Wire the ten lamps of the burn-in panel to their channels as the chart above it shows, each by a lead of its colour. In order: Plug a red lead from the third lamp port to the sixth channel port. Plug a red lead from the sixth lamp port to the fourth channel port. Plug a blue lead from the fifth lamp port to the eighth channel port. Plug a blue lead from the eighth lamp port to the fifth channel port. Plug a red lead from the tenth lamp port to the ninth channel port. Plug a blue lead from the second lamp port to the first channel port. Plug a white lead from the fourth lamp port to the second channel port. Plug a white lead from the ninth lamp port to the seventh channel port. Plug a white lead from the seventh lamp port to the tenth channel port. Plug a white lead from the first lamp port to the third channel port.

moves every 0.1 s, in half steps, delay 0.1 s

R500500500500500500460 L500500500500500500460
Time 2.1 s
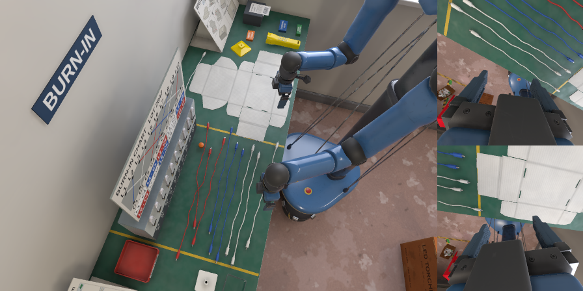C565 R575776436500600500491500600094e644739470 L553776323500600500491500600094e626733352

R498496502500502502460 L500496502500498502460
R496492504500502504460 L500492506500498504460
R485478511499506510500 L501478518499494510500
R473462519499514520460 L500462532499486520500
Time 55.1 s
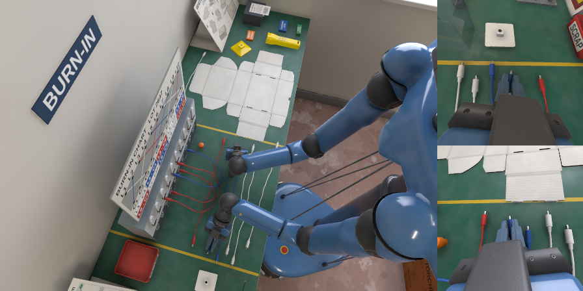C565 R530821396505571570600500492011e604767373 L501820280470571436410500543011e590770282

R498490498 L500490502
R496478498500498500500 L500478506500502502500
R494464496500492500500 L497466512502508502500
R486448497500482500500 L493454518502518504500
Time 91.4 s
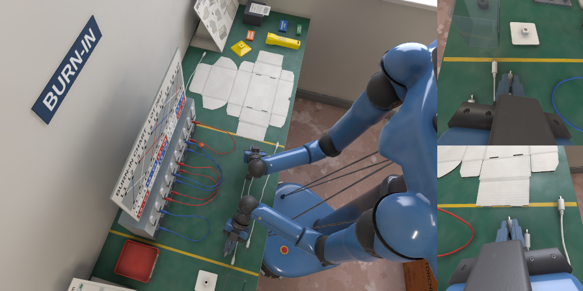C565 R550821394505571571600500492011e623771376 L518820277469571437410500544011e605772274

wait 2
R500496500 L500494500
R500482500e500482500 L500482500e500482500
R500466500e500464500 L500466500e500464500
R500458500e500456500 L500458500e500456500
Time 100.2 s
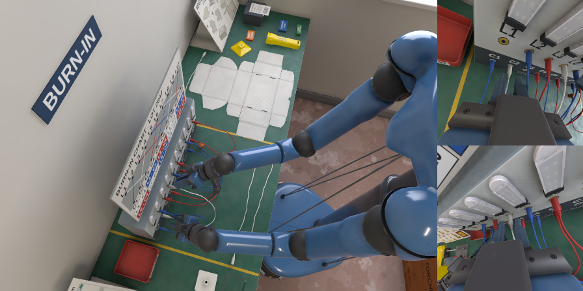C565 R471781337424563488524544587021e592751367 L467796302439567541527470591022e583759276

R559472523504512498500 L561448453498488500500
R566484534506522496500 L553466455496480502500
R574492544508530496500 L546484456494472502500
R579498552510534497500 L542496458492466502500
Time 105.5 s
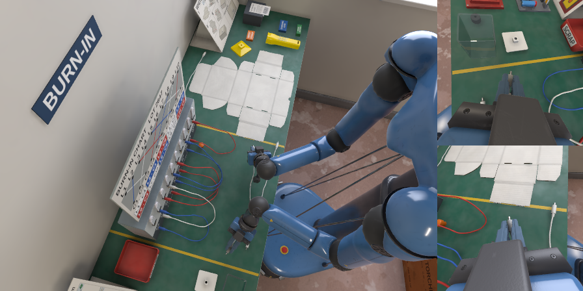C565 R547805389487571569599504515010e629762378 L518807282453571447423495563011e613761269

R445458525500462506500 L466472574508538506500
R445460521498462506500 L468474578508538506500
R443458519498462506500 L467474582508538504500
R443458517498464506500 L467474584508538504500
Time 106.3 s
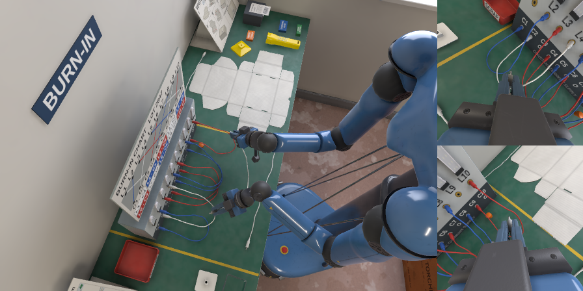C565 R521786396447570547574512566010e629762379 L503795317429569491470482594011e606762273

R440460505496462504500 L473474595508536500500
R440462505496462504500 L473476595510536501500
R442470503496464504500 L475480597510538501500
R448482499496464504500 L483490595510538499500
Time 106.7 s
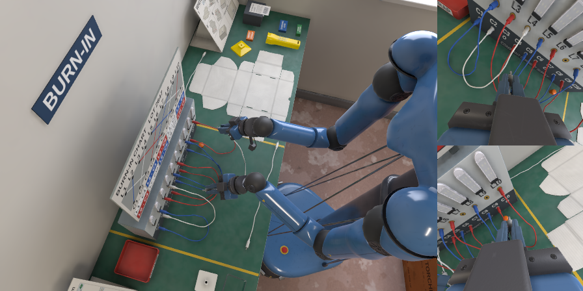C565 R508778397434570527552517584010e622761379 L497790338429569515497476597011e598761280

R456492496496464502500 L487500593508538498500
R462506494496468502500 L485516585508532498500
R464518494496476502500 L480534575506524498500
R460530498498486502500 L467554560504514498500
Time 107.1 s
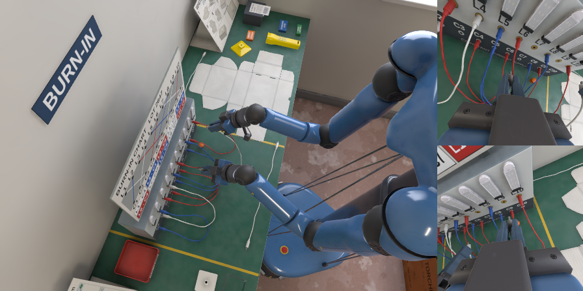C565 R498778396428569508530520593010e615760381 L492791358436567536521470593011e590760287

R456536502 L453564548
R456538504 L448566539
R460534504 L452560533500500500500
R470522502 L465544522
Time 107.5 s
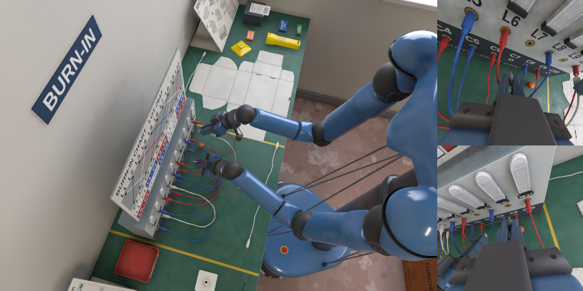C565 R488786396428569504526521594010e608758382 L482804369438567540525469592011e579756296

R482510503 L479526511
R490504501 L488510503
R492500502 L490502501
R492498502 L492500500
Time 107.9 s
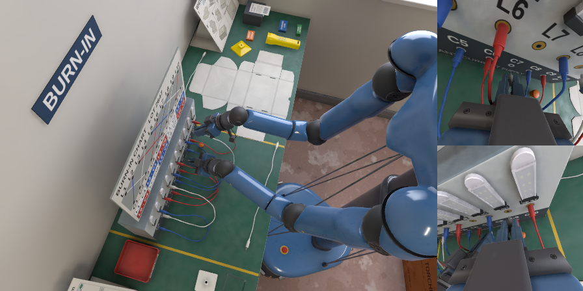C565 R484788397428569505526521594010e605757383 L477809371438567540525469592011e575754299

R494498502 L494500500
hold
hold
R502500500
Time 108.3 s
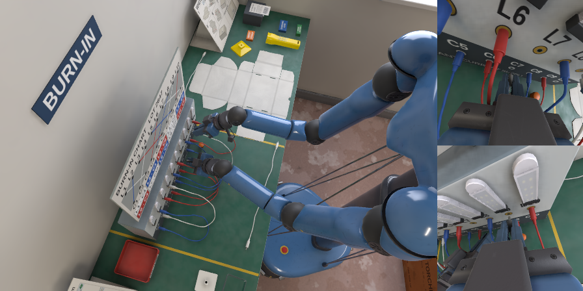C565 R483788397428569505526521594010e604757383 L476809371438567540525469592011e574753299

hold
hold
hold
R498500500 L498500502
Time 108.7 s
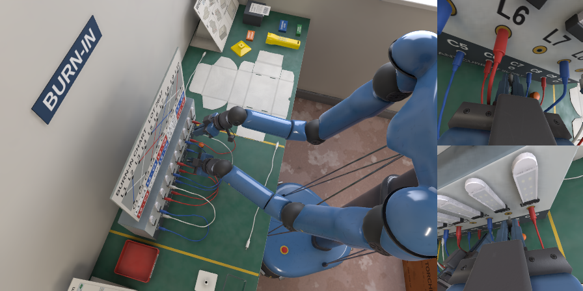C565 R483788397428569505526521594010e604757383 L476809371438567540525469592011e574753299

R494500502 L496500504
R486500503 L488498505
R480500507 L482498507
R475500509 L478500507
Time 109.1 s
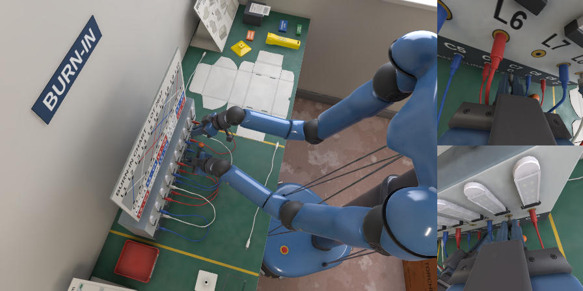C565 R481788398428569504526521594011e602756384 L474809372438568539525469592011e572752301

R473500509500500500500 L475498509
R473500509 L477498509
R475500509 L477500509
R480500507
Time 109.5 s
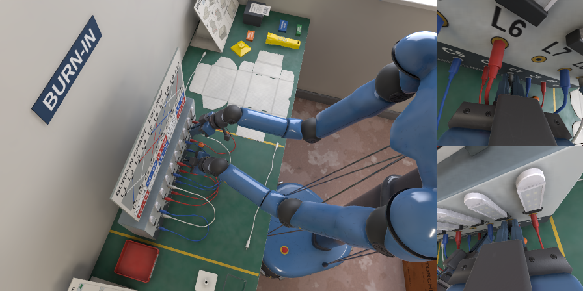C565 R479788398429570504526521594011e599755384 L473809373438568539525469592011e569750302

R482500507 L482498507
hold
hold
R486500507 L490498503
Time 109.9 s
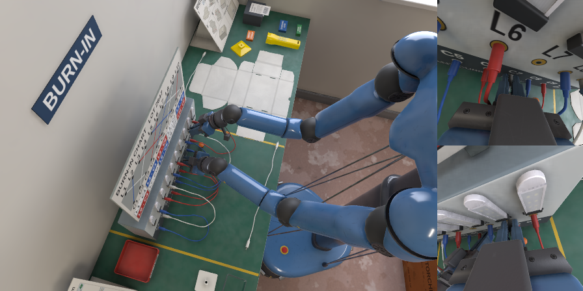C565 R479788398429570504526521594010e598755384 L472809373438568539525469592011e569750302

R492500504 L498498502
R498500502 L504498500
R504500500 L508498498
L508498498
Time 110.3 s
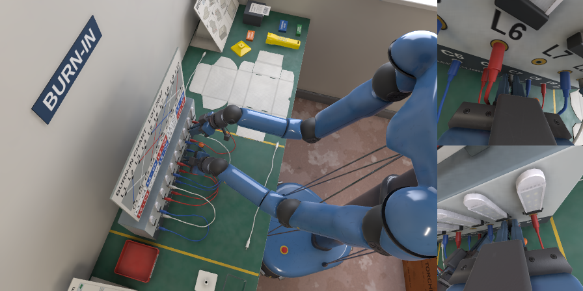C565 R479788398428569504525521594010e600756384 L472809373437567540525469592011e570751301

L508498498
hold
hold
L504498500
R500500502500500498511 L502498500500500498511
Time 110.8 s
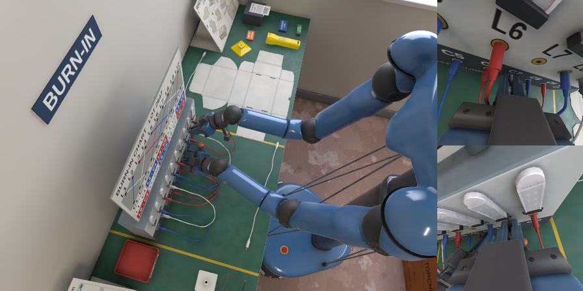C565 R479788398428569504525521594010e600756384 L472809373437567540525469592011e570751301

L500500500
L500500500500502500500
hold
hold
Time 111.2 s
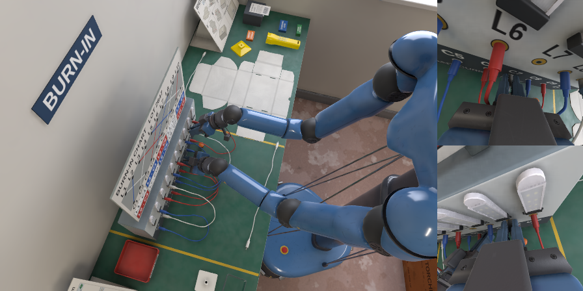C565 R479789398428570504526521594021e600756384 L472809373438567540525469592021e570751301

hold
hold
hold
hold
R504496498 L506492496
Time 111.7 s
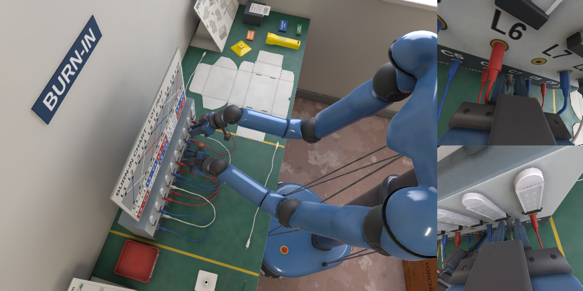C565 R479788398428570504526521594021e600755384 L472809373438567540525469592022e570751301

R510490499 L515484491
R522478497 L533464480
R534468498 L550446469
R542462496 L562432459
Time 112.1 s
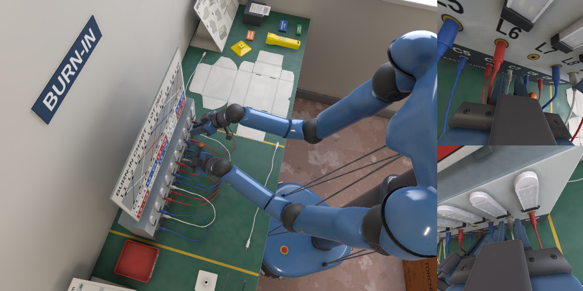C565 R483784398428570504526521594021e604757383 L479802369438567540525469592022e578756296

R546458497500502500500 L567430454500498500500
R554466501502510500500 L563442445498492500500
R564476506502516500500 L556458437496484502500
R574488508502526498500 L550476427494474502500
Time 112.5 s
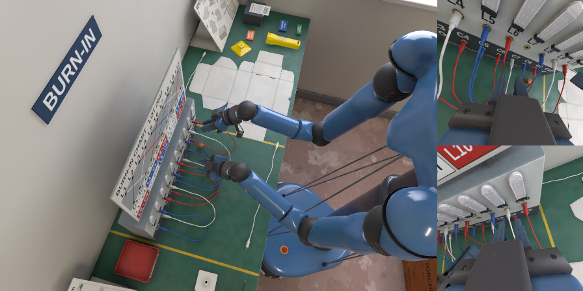C565 R496777398429569509532520593021e613760382 L493789357435567535520470593022e592760285

R581496512504534498500 L544492420492468502500
R585498513506538498500 L541498416492464502500
R588500511506538496500 L541500414492462500500
R588500511504538496500 L543500416492462500500
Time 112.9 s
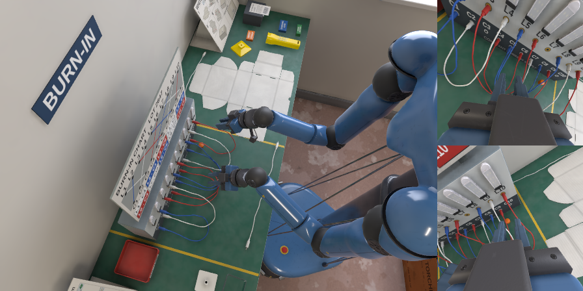C565 R514776401435570530556516582021e627762379 L503788339429569514495476597022e602762277

R588500511504538496500 L543500418490462499500
R588502511504540496500 L542502420490462499500
R588502507504540494500 L542502420490462497500
R586500505504538494500 L544500422492464498500
